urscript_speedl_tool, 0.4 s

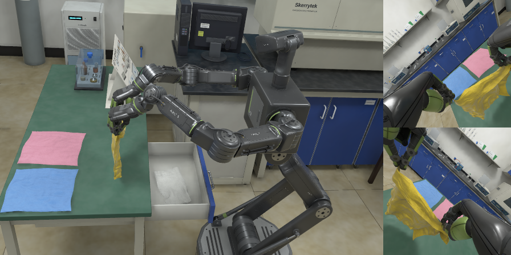R -218 877 1394, -16 99 -5, -94 -16 -30, 0, tips 17 46 122, 23 56 126, 5 49 122, -10 43 56, -22 42 51. L -200 830 1207, -17 99 1, 99 17 -4, 0, tips 14 -41 124, 26 -46 124, 7 -47 126, -10 -43 56, -22 -42 51. Base. Camera 1918, 5 55 84, 100 -9 0

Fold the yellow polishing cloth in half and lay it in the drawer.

speedl(in_tool([-0.001, 0.008, 0.003, 0.00, 0.00, 0.00]), a=5) # right
rq_move(255) # right
set_thumb([0.000, 0.000, 0.000]) # right
set_index([0.000, 0.000, 0.000]) # right
set_middle([0.000, 0.000, 0.000]) # right
set_ring([0.000, 0.000, 0.000]) # right
set_little([0.000, 0.000, 0.000]) # right
speedl(in_tool([-0.002, -0.009, 0.001, 0.00, 0.00, 0.00]), a=5) # left
rq_move(255) # left
set_thumb([0.000, 0.000, 0.000]) # left
set_index([0.000, 0.000, 0.000]) # left
set_middle([0.000, 0.000, 0.000]) # left
set_ring([0.000, 0.000, 0.000]) # left
set_little([0.000, 0.000, 0.000]) # left
set_base([0.000, 0.000, 0.000])
